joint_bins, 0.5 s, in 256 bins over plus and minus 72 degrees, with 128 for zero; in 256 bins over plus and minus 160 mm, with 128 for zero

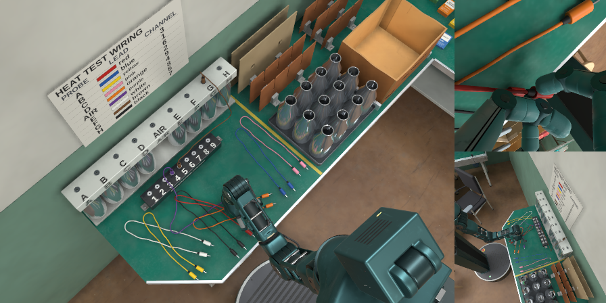R joints 13 10 103 2 -107 160, 355 -88 31, -54 -7 -84, -83 -11 55, 24, tips 0 30 106, 13 8 135, -13 8 138. Torso joints 646. Base. Camera 190 252 1505, 24 -30 -92, -77 -64 1

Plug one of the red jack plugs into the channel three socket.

132 129 139 134 132 127 13 128 128 128 128 128 128 128 128 128 128 128 128 128
